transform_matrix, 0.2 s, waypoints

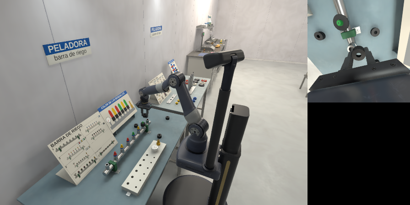R 542 -102 138, 1 0 -100, 100 5 1, 36. Base. Camera -69 985 925, 38 -80 -47, -90 -43 -1
matrix: -0.054 0.998 0.013 0.542 0.999 0.054 -0.004 -0.102 -0.005 0.012 -1.000 0.138; gripper: 0.036
base: 0.000 0.000 0.000

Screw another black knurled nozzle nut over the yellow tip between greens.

matrix: -0.494 0.870 0.012 0.534 0.870 0.494 0.002 -0.049 -0.004 0.012 -1.000 0.152; gripper: 0.028
